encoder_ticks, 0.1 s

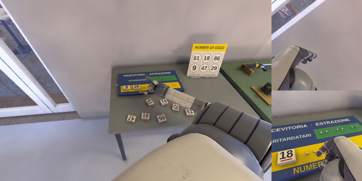R joints -12 50 -3 101 7 -50 107, 508 -488 72, 51 22 -83, 39 -92 0, 39, tips 15 9 124, 15 84 125, 6 43 74, -10 40 66, -21 39 59. L joints 42 24 -17 129 -138 55 -73, 528 48 594, 21 -97 11, -98 -21 -4, 96, tips 15 12 123, 21 -106 124, 4 -106 125, -13 -107 122, -28 -104 102. Torso joints 920. Base. Head -40 48. Camera 111 -50 712, 52 -43 -74, -64 -77 0
1909,2612,2009,3196,2132,1484,3261,39,15,9,124,15,84,125,6,43,74,-10,40,66,-21,39,59,2529,2326,1853,3516,473,2677,1213,96,15,12,123,21,-106,124,4,-106,125,-13,-107,122,-28,-104,102,920,0,0,2048,1598,2595

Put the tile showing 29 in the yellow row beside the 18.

1866,2557,2050,3249,2045,1382,3341,40,15,9,124,15,85,125,6,43,74,-10,40,66,-21,39,59,2529,2325,1853,3515,472,2677,1213,96,15,12,123,21,-106,124,4,-106,125,-13,-107,122,-28,-104,102,920,0,0,2048,1598,2594
